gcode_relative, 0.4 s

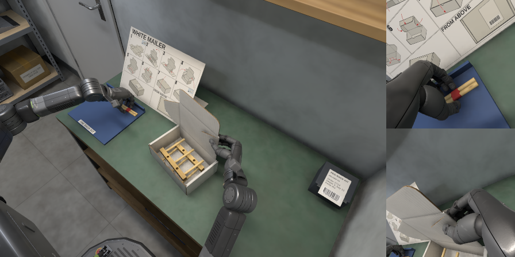R 610 -125 195, 13 96 -26, 99 -14 0, 2, tips 16 38 124, 22 55 126, 5 55 124, -12 59 121, -27 54 109. L 593 345 29, 3 0 -100, -100 -3 -3, 26, tips 15 -27 125, 21 -65 126, 4 -70 125, -13 -62 122, -28 -66 109. Base. Camera 221 -351 862, 46 38 -81, 64 -77 0

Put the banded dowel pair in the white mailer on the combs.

T1 G91 G1 X0.5 Y0.4 Z-0.3 A0.0 B0.0 C0.0 S0.0
T1 M100 (thumb) 0.0 -1.1 0.1
T2 G91 G1 X0.3 Y0.3 Z-0.4 A0.0 B0.0 C0.0 S20.7
T2 M100 (thumb) 0.0 0.2 0.2
T2 M100 (index) 0.0 -2.6 0.1
T2 M100 (middle) 0.2 5.5 0.3
T2 M100 (ring) 0.4 3.9 -0.2
T2 M100 (little) -0.1 6.2 0.0
